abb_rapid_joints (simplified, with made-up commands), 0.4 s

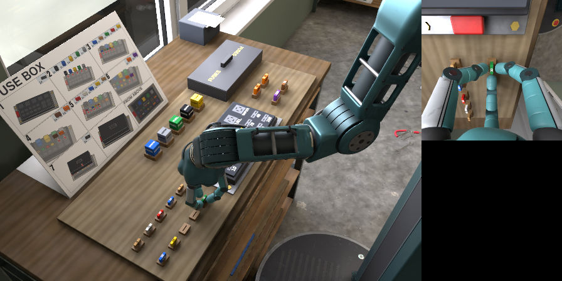R joints -37 5 97 -39 -91 -108, 396 155 39, 0 0 -100, -77 64 0, 14, tips 0 -15 152, 14 8 152, -13 8 152. Torso joints 750. Base. Camera 192 638 756, 25 -66 -71, -94 -35 -1
MoveAbsJ [-37.4,5.3,97.2,-38.9,-91.4,-107.6], v10, fine, tool0;
g_MoveTo 14.2;
Set_thumb [0.0,-15.4,151.9];
Set_index [13.6,7.9,152.2];
Set_middle [-13.1,7.6,152.1];
Set_torso [750.3];
Set_base [0.0,0.0,0.0];

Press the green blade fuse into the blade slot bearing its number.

MoveAbsJ [-37.4,5.1,97.0,-38.9,-91.2,-107.5], v10, fine, tool0;
g_MoveTo 4.0;
Set_thumb [0.0,-10.7,152.4];
Set_index [9.0,5.5,152.1];
Set_middle [-9.1,5.0,152.3];
Set_base [-0.2,0.0,0.0];
